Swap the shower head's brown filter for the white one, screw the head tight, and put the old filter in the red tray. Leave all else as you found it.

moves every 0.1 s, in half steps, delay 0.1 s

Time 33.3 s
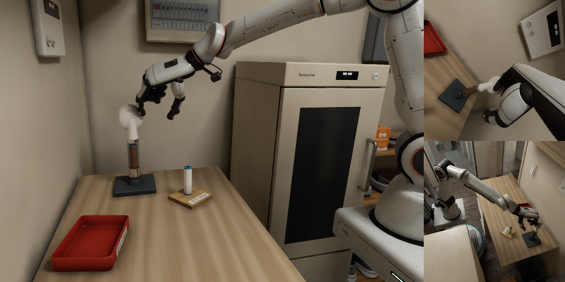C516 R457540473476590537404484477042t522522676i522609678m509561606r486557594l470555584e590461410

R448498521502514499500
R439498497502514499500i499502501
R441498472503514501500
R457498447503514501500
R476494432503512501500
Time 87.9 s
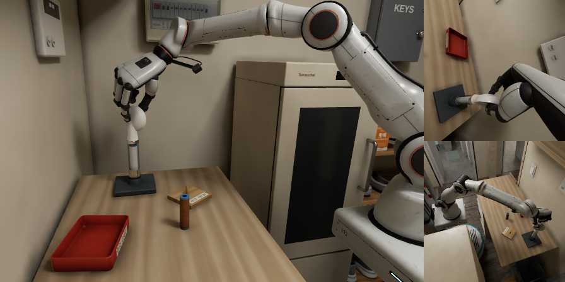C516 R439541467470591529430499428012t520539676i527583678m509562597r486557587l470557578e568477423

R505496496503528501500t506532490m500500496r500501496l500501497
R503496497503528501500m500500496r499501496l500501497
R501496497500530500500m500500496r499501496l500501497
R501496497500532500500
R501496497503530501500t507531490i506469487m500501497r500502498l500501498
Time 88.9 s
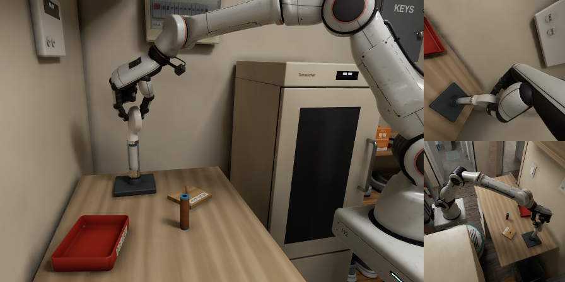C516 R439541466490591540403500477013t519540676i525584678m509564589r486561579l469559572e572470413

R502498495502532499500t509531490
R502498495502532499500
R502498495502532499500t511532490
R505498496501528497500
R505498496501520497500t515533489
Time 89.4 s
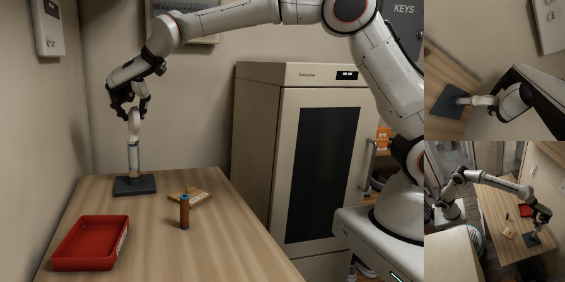C516 R439541466500591541400499502013t515539676i525583678m509564589r486561579l469559572e570471410

R504496498500500500500
Rt517534489
hold
Rt517534489
hold
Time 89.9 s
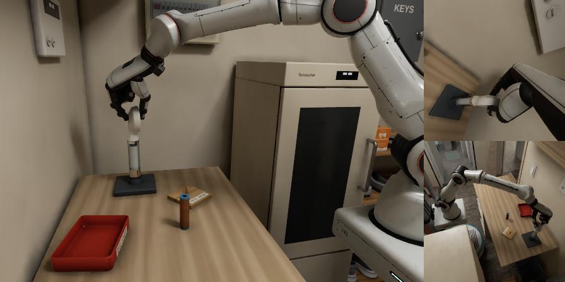C516 R439541467500591541400499502013t516539676i525582678m509564589r486561579l469559572e570471410

Rt516530491i502473489
Rt508514497i500488496
Rt501500500i501500500
Rt501499500i501501500
Rt501499500i501502500
Rt501499500i500501500
R502496499t501497500i500503500
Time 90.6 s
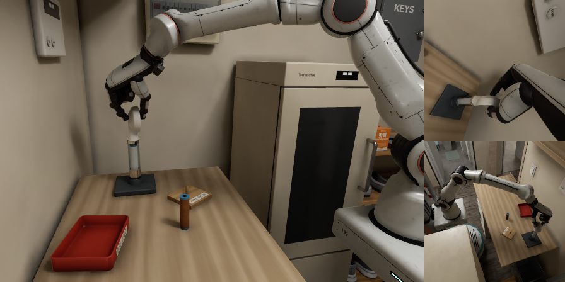C516 R439541466500591541400499503017t515536677i525585678m509564589r486561579l469559572e570471410

R502478499t504493500i498513500m500498507r500500504l501497504
R504454498t505501500i497509500m500497510r500498505l501496505
R514436492494500501500t504500500i497507500m500498511r500497510l501498508
R525430482486500502500i498503500m500500508l501499506
R540446471477502504500t501500500i499503500m500500503r500500505l501500505
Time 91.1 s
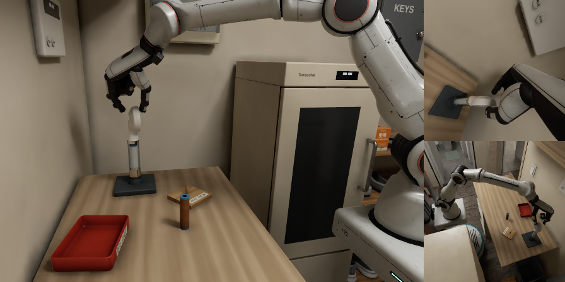C516 R440533465501592539400499504024t520534677i522596678m509561599r486558586l469556578e571470410

R553478463469504503500t501501500m500500503r500500503
R558498459464504503500m499500503r500500503l500500503
R558504459462504504500
R560506458462504504500r500499502
R560510458462504504500m500501501
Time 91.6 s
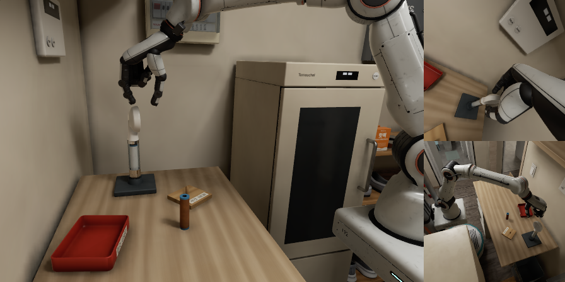C516 R453527454497599513400496507025t521534677i522599678m509561605r486558593l470555584e583463408

R562520457461502502500
R562532457461502502500
R561546455464504503500
R561560455466504502500
R556572459468502501500
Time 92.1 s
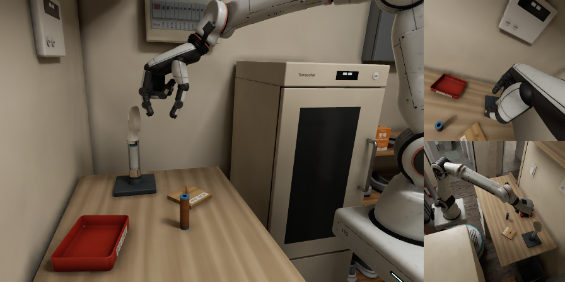C516 R470536439492597476401495512025t521534677i522599678m509562605r486557594l470556585e598458405

R550584464472502502500
R546590466476502500500
R543590468478502501500
R543590470478502501500
R542588470478502501500
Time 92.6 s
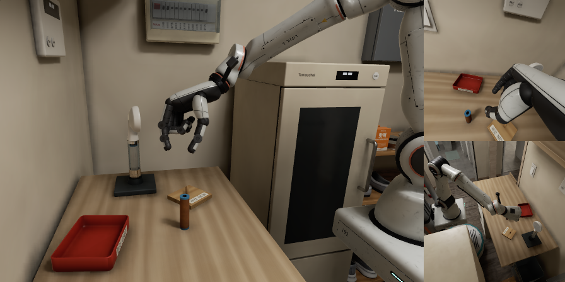C516 R482556429489589456401495515025t521534677i522599678m509562605r486557594l470556585e600458405

R535574475483502501500
R528556479487500501500
R516530486494500501500
R506512495497500499500
hold
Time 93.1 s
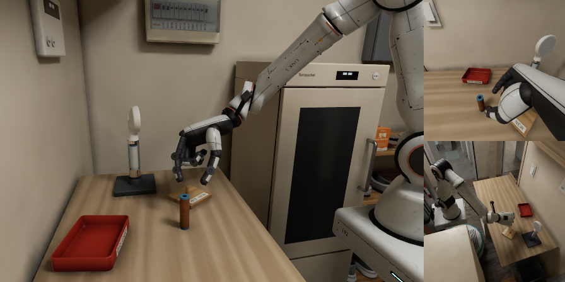C516 R489573422487582444402496517025t521534677i522599678m509562605r486557594l470556585e595459410

hold
R494514492
R487530480
R484536470
R485532463
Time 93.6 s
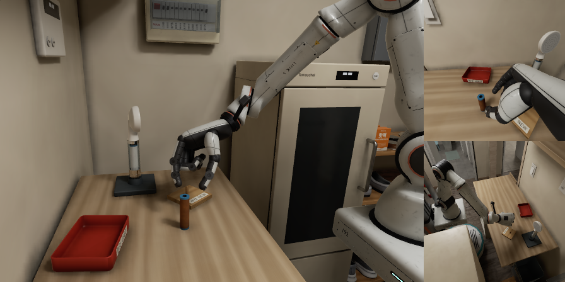C516 R487578419488582444401497516025t521534677i522599678m509562605r486557594l470556585e592461411

R489526461
R492520462t501503500i500497500
R495510474t501505500i500494500
R500504489t500505500
Rt500504500i500494500
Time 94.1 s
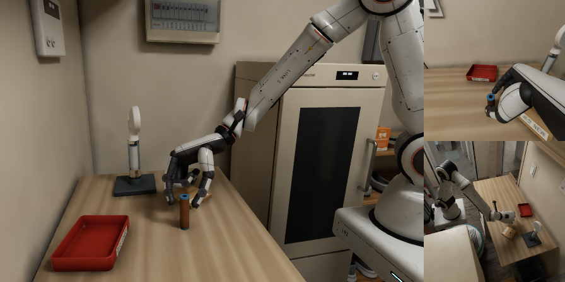C516 R485584411488582444401497516020t522538677i522596678m509562605r486557594l470556585e589462410

Rt500504500i500494500
R502498499t500504500i500494500
Rt500504500i500494500
Rt499504500i500494500
Rt499504500i500494500
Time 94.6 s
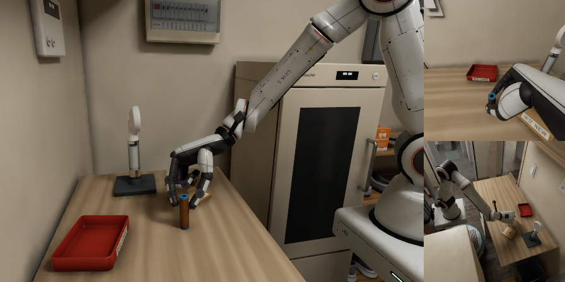C516 R485584410488582444401497517010t522543677i522588679m509562606r486557594l470556585e589462410

Rt500501499i500497499
Rt501509497i501490496m500500498r500501498l501500498
Rt502518495i503483494m500499495r500500496l501500496
Rt503523493i504479492m500499495r500500496
Rm500500495r500500496l501501496
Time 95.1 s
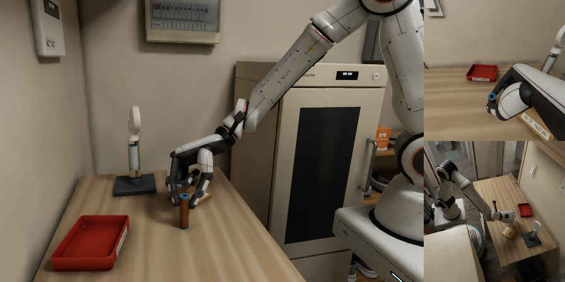C516 R485584410488582444401497517006t521545676i523583678m509562602r486557591l470556582e589462410

Rt502523493m500500495r500500496l501501496
R500500500t503522493m500500496r500500496
Rm500500496r499501496l500501497
Rm500500496r499501496l500501497
Rm500500496r500501496l500501497
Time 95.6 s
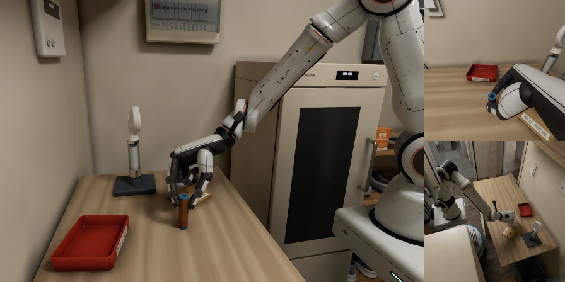C516 R484584410488582444401497517005t521546676i523583678m509562596r486557586l470557577e588462410

Rm500500496r500501496l500501497
hold
R498484496503498501500m500501497r499502498l500501498
R492462493506492504500
R486448489512486508500
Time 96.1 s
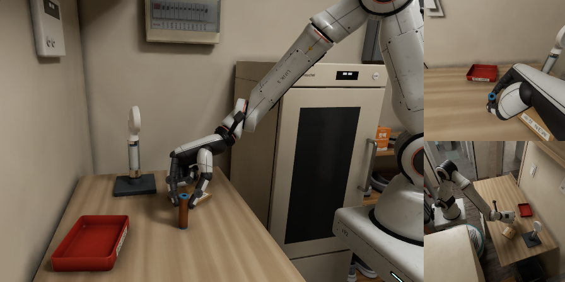C516 R484582410488583445401496515006t521546676i523583678m509563590r486559580l469559573e590461408

R479450483516478510500t504522493m500501499r500502499
R476460480519474513500
R475480478521474513500
R475490478519474513500
R473494479520474515500
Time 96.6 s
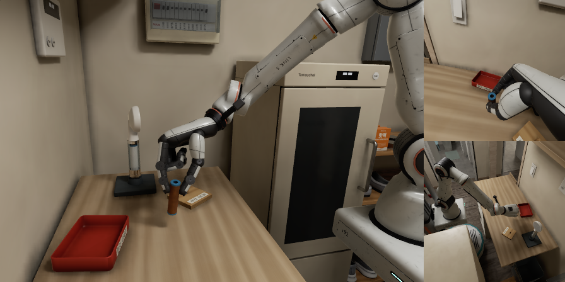C516 R478572406490590458402485492006t522546676i523583678m509564589r486561579l469559572e591460406

R476496480520474515500
R478496479519474513500
R476496480519474513500
R478496479519474513500
R478496479520474515500
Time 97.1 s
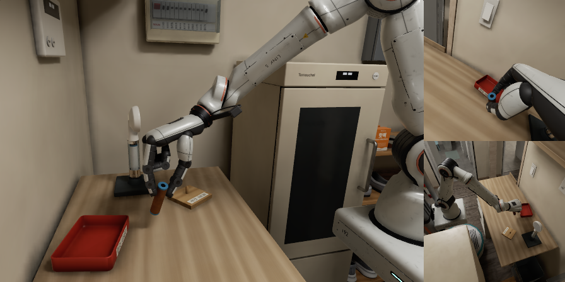C516 R471572401487595472409478466006t522546676i523583678m509564589r486561579l469559572e587461405

R478496479520474515500
R478496479519474513500
R477498478519474513500
R475500478519474513500
R475500478520474515500
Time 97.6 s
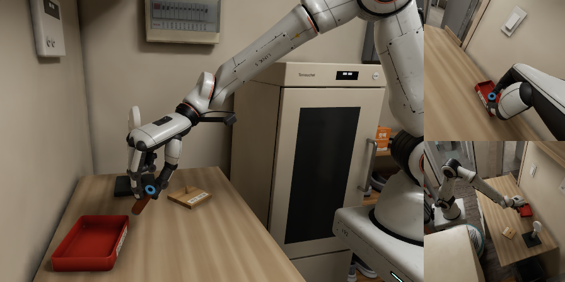C516 R464572396480597487424476439006t522546676i523583678m509564589r486561579l469559572e582463404

R478502479522474514500
R478502479519474513500
R475502478519474513500
R475504478519474513500
R474506477520474515500
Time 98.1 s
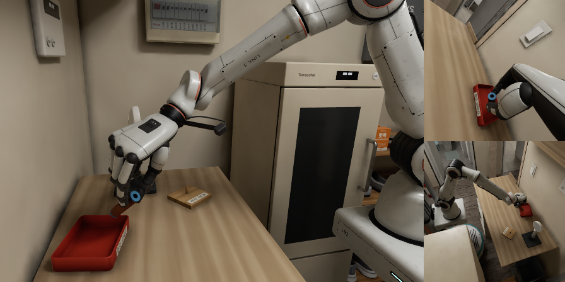C516 R456573391470595500445482418006t522546676i523583678m509564589r486561579l469559572e577465402

R474508477520474515500
R474508477519474513500
R473508479519476513500t505522493
R477508482518478512500
R483506486513482509500
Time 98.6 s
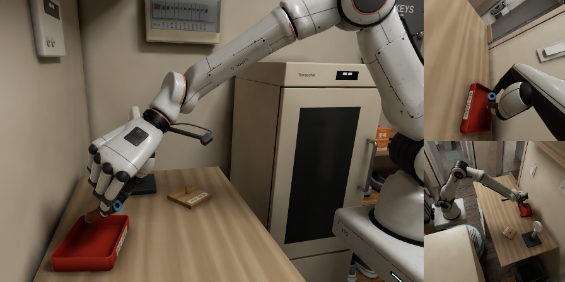C516 R447575385457590509469494405007t522546676i523583678m509564589r486561579l469559572e571469400

R490502492508488507500
R498500496
hold
hold
hold
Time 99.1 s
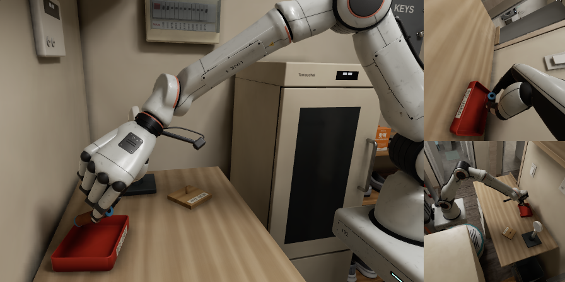C516 R444576383451587511478500402007t524546676i523583678m509564589r486561579l469559572e569470399

hold
hold
Rt502523493
hold
R503498501
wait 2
R493518510
R488538516
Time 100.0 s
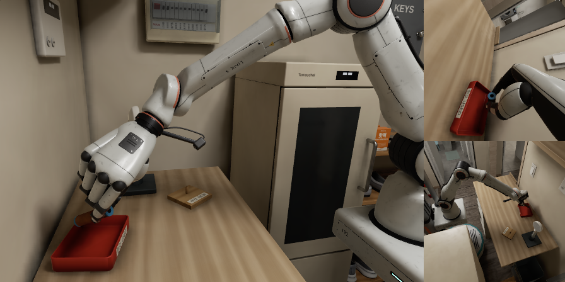C516 R444577384451587511478500402006t523546676i523583678m509564589r486561579l469559572e569470399

R487552515
R493554508501500502500
R503552503
R509544500
R508534499
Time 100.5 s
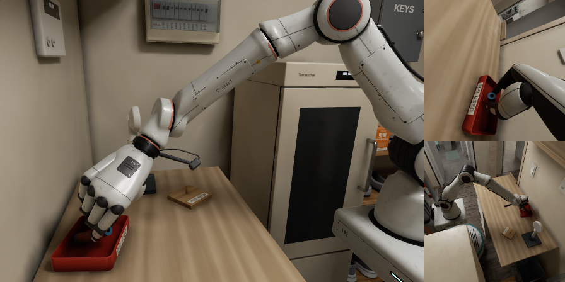C516 R442592386451587511478500402006t523546676i523583678m509564589r486561579l469559572e561476401

R506528499
R504518500
hold
hold
Rt501517495i502484495
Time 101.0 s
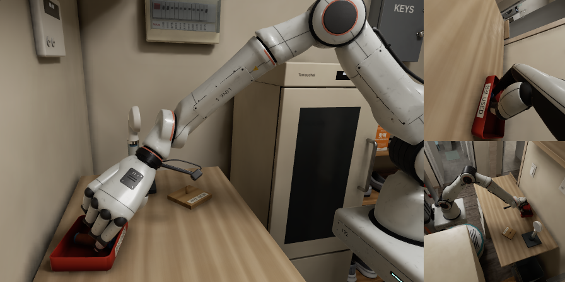C516 R442596386451586511478500402006t523546676i523583678m509564589r486561579l469559572e559478401

R502496499t500506499i500495499
Rt500499500i500501500
Rt500499500
Rt500498500i500501500
R502494499t500498500i500502500
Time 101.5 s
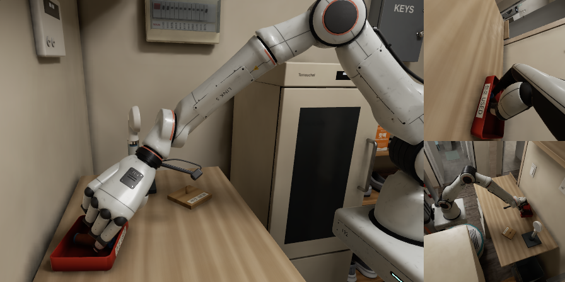C516 R442596386451586511478500402010t523544677i523586678m509564589r486561579l469559572e560477401

R502474499t500495500i499507500m500499502r500499502l500499502
R504448500t499499500i499503500m500500503
R512424497498502501500t499495500i499507500m500498509r500497509l501497507
R523414492496504500500t499490500i499510500m500499506r500499506l501498505
R543418483490508502500t499485500i499515500m500497507r500499504
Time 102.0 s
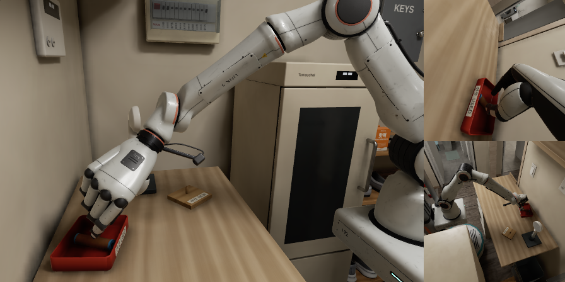C516 R445581385451586510477498403021t522536677i522595678m509562596r486558587l469556578e568471400

R559426476485512505500t499483500i499516500m500498506r500500503l501498504
R569432473483514506500t500490500
R571432473483514506500m500502505r500500503l501499503
R572434470483514506500i500502500r500500503l500500502
R570436471482512504500r500500503l500501502
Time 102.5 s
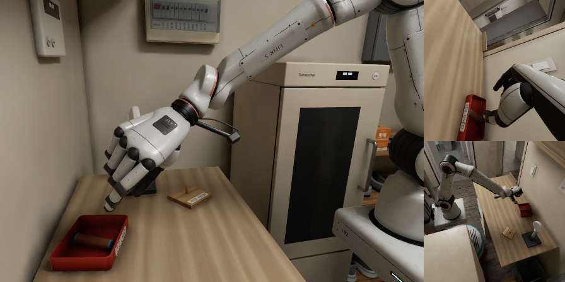C516 R462562377446584504465482408044t522521677i521611678m509562604r486558591l470554583e593459396

R569436473482512504500
R565438475482512504500r500499502
R555450480486510504500l501500501
R539464485490508502500
R520482491
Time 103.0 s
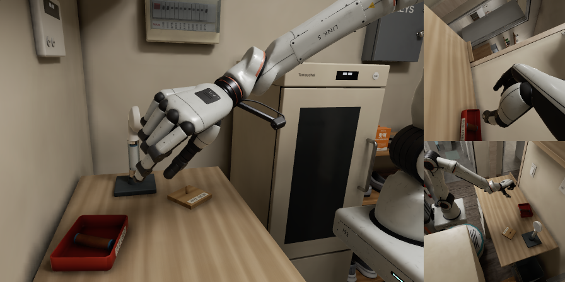C516 R478547371442582498457467416045t522521677i521612678m509562605r486557594l470555585e616455393

hold
hold
hold
R501498502
hold
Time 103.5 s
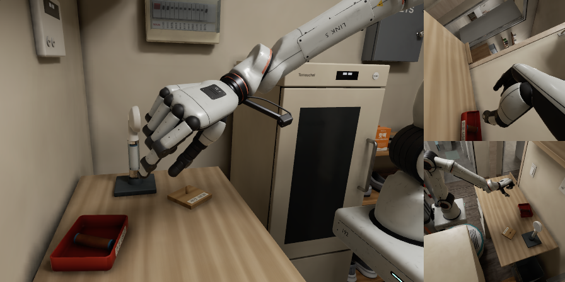C516 R478547370443582498457467416045t522521677i521612678m509562605r486557594l470555585e617455393

hold
hold
hold
hold
hold
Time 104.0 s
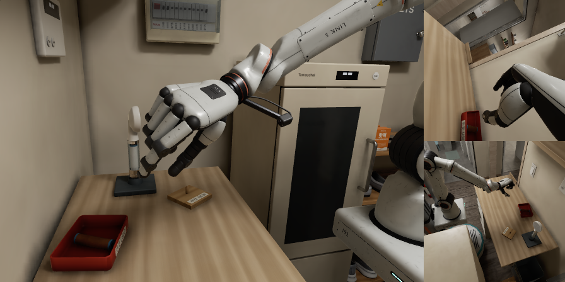C516 R478546370443582498457467416045t522521677i521612678m509562605r486557594l470555585e617455393

hold
hold
hold
hold
hold
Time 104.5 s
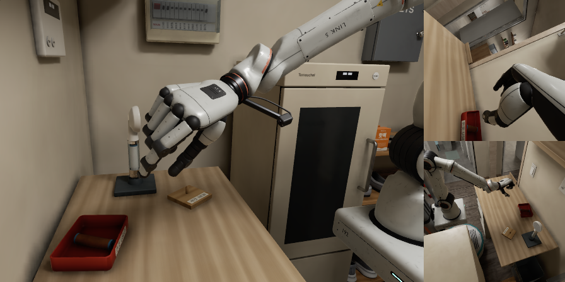C516 R478546370443582498457467416045t522521677i521612678m509562605r486557594l470555585e617455393

done
